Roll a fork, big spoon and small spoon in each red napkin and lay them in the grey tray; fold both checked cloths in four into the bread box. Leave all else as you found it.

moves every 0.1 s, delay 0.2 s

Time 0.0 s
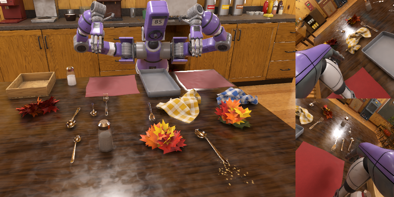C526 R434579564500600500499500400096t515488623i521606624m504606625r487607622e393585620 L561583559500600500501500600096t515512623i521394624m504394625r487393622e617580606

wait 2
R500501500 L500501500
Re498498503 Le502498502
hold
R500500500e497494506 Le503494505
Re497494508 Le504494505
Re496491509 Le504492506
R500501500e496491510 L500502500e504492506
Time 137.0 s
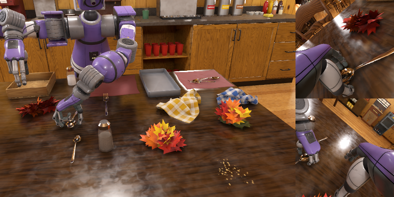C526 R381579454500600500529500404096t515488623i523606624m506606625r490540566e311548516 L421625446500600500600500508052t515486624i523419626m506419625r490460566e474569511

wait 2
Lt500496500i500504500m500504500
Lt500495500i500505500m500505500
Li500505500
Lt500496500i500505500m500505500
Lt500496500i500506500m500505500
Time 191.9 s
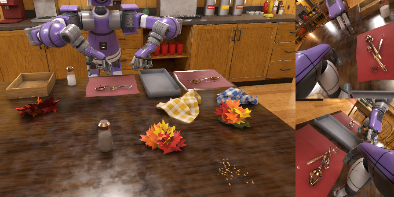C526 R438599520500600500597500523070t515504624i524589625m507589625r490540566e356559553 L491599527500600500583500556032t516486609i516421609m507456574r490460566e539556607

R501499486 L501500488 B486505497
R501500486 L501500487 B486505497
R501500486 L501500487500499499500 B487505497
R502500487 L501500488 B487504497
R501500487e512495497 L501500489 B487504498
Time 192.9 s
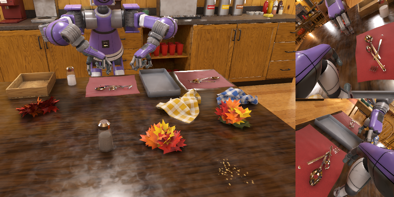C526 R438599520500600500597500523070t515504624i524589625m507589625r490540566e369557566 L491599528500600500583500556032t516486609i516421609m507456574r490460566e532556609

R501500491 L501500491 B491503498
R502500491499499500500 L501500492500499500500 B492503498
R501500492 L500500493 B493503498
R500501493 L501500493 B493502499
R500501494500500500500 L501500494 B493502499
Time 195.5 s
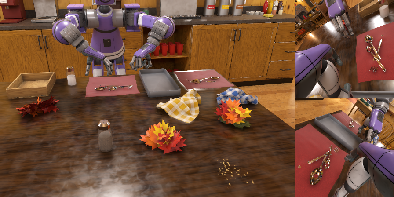C526 R437599520500600500597500523096t515490624i521602626m504606625r487599623e383555577 L491599528500600500583500556032t516486609i516421609m507456574r490460566e524556611

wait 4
Lt500502503i500497505m499500504r500500501
Lt502508511i501489513m499497521r500502513
Lt500517514i502480514m498476542r498488541
Lt499522510i504481509m498445544r497457553
Lt498518504i505486502m499448528r497439541
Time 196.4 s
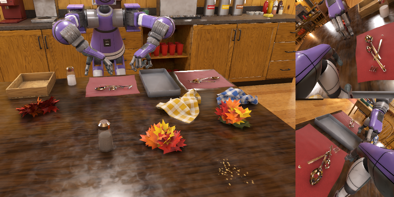C526 R437599520500600500597500523096t515488623i521602625m504606625r487607622e383555577 L491599528500600500583500556037t516488613i516416616m506457581r490461569e524556611

Lm500463509r499450515
Li502498500m500483500r501474501
Lr501487498
hold
Lr500496499
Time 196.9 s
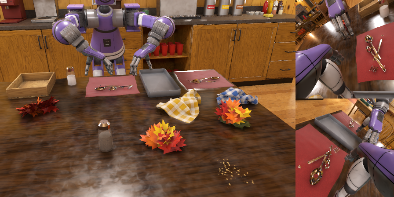C526 R437599520500600500597500523096t515488623i521602625m504606625r487607622e383555577 L491599528500600500583500556096t515512623i521394624m504398626r487400623e524556611

hold
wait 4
R500500500500501500500t500510501i500497500m500494500r500495500 L500500500500499500500t500495501i500509501m500506500r500505500
R499500500500503500500t500516501i500492500m500489500r500490500 L499500500500498500500t500490501i500514501m500511500r500511500
R498501500500506500500t500516501i500492499m500487500r500489500 L498501500500496500500t500487501i500514500m500513500r500511500
R497502499500509500500t500513500i500495498m500487500r500489500 L498502500500494500500t500487500i500512500m500513500r500511500
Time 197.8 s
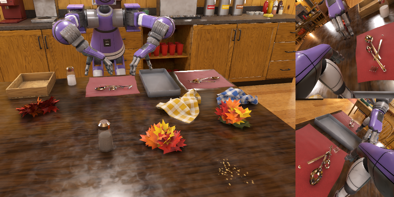C526 R437599520500600500598500522096t515490623i521600626m504605625r487606622e383555577 L491599528500600500583500556096t515511623i521397625m504395625r488394622e525556611

R497503499500512500500t500514500i500493499m500488500r500489500 L498503500500492500500t500488500i500512500m500512500r500511500
R496503499500514500500t500514500i500489500m500488500r500489500 L497503499500491500500t500487500i500513500m500512500r500511500
R495503499500515499500t500513500i500487500m500488500r500489500 L497503499500490500500t500487500i500512500m500512500r500511500
R496502499500516499500t500510500i500488500m500488500r500488500 L497502499500489500500t500489500i500512500m500512500r500511500
R496503499500516500500t500508500i500488500m500488500r500488500 L497502500500489500500t500490500i500511500m500512500r500512500
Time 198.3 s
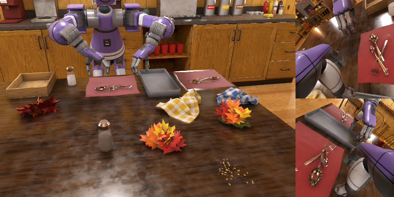C526 R436600520499600500600501504056t515514624i521586625m504585625r487587622e373557577 L489600528500600500575500566059t515491624i521419625m504416625r488413622e527556613

R496503499500516500500t500506500i500488500m500489500r500488500 L496503500500489500500t500491500i500505500m500510500r500512500
R495503499500516499500t500501500i500495500m500495500r500494500e481497503 L496503499500489500500t500492500i500503500m500505500r500506500
R495503499500516499500t500502500i500496500m500497500r500495500 L497503499500489500500t500497500m500503500r500506500
R496503499500516500500t500503500 L497503500499489501500m500499500
R496503499500516500500t500501500 L497503500500489500500t500497499i500503499m500502500e502495502
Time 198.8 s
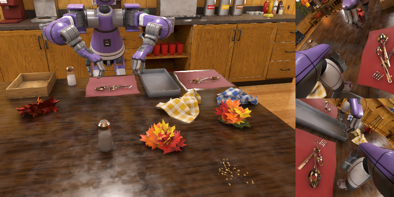C526 R434601519500600500597500475027t515526624i521568625m504568625r487570622e362557579 L488601527501600500561499580028t515476624i521432625m504432625r488430622e529555614

R496502499500516500500t500502500i500498500m500499500 L497503499500489500500t500498500i500501500m500501500
R495503499500516500500t500499500i500499500 L496502499500489500500t500496500i500502500
R496503499500516500500t500499500 L496504500500489500500t500493498i500504499m500502499
R496503499500516500500t500499500 L497503499500489500500t500501500i500499500m500500501
R496503498500516500500 L496503499500489500500m500500501
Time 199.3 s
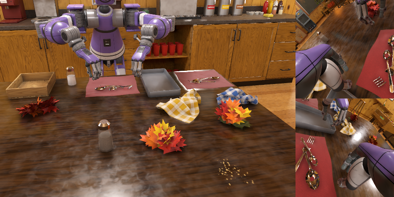C526 R431603519500600500585500448024t515528624i521566625m504566625r487567622e356556580 L486603527500600500543500590023t515472624i521435625m504434625r488433622e529554615

R495503498500516500500t500501500 L496503499500490500500m500499500
R495503499500516500500 L496503500500490500500
R496503499500516500500 L497503500500489500500
R496503499500516500500e498495501 L497503499500489500500
R496503499500517500500 L497503499500489500500
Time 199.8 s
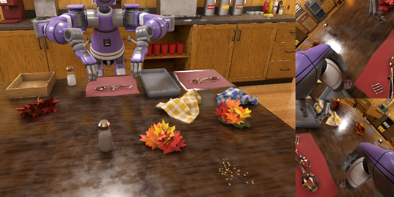C526 R429604518500600500566500425024t515527624i521566625m504566625r487567622e353554581 L484604527500600500524500597024t515473624i521434625m504434625r488433622e529553615

R496504499500516500500 L497504500500489500500e496497496
R497506500500514500500 L496506500500490500500e495497495
R498509500500513500500 L496508500500491500500
R498511500500511500500 L497511500500492500500
R499513500500509500500 L497514500500492500500
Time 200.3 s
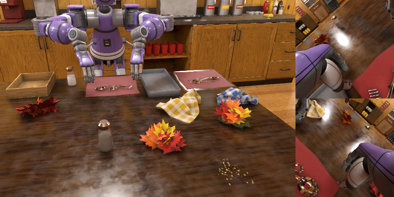C526 R427606518500600500542500409024t515528624i521566625m504566625r487567622e353553581 L482606526500600500505500600024t515473624i521434625m504434625r488433622e527553613

R499515501500508500500 L496516500500493499500
R500516501500508500500 L496516500500493499500
R500516501500508500500 L497515501500493500500
R500513500500506500500 L498513501500495500500
R500510500500505500500 L498510500500496500500
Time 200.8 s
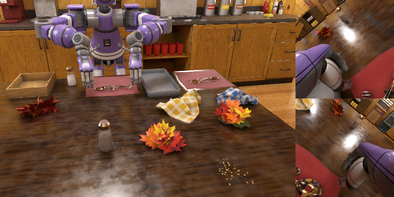C526 R426614518501600500526500403023t515528624i521566625m504566625r487567622e355557581 L480613526500600500490500600024t515473624i521434625m504434625r488433622e524556611

R500507500 L498507500500497500500
R500505500500502501500e503498499 L499505500500498500500
hold
L500501500
L500500500
